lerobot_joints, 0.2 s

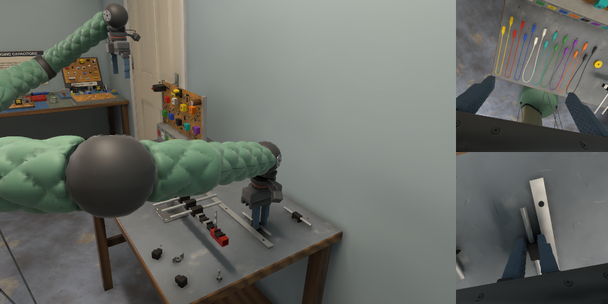R joints 98 21 -112 76 -78 73 -62, 922 -53 27, 0 0 -100, -92 -39 0, 19. L joints 129 88 -97 123 109 -116 67, 491 535 368, 0 0 -100, 47 -88 0, 110. Torso joints 552. Camera 674 -834 577, 17 91 -38, 98 -17 3
{"right_j1.pos": 97.5, "right_j2.pos": 21.5, "right_j3.pos": -111.6, "right_j4.pos": 75.7, "right_j5.pos": -78.5, "right_j6.pos": 73.1, "right_j7.pos": -61.8, "right_grip.pos": 17, "left_j1.pos": 129.5, "left_j2.pos": 88.3, "left_j3.pos": -97.2, "left_j4.pos": 122.8, "left_j5.pos": 109.2, "left_j6.pos": -115.9, "left_j7.pos": 66.6, "left_grip.pos": 100, "t1.pos": 552.1}

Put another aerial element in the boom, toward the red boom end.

{"right_j1.pos": 97.5, "right_j2.pos": 21.6, "right_j3.pos": -111.6, "right_j4.pos": 75.8, "right_j5.pos": -78.4, "right_j6.pos": 73.0, "right_j7.pos": -61.8, "right_grip.pos": 0, "left_j1.pos": 129.5, "left_j2.pos": 88.3, "left_j3.pos": -97.2, "left_j4.pos": 122.8, "left_j5.pos": 109.2, "left_j6.pos": -115.9, "left_j7.pos": 66.6, "left_grip.pos": 100, "t1.pos": 552.0}
